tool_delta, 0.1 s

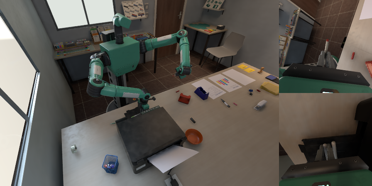R 4 878 726, -11 99 -7, 50 0 -87, 12. L 359 714 1077, -6 65 76, 43 70 -57, 8. Base. Camera 927, -1 67 75, 100 2 0

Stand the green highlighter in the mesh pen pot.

R498501481500500500489 L501500500500500500499 B500500500
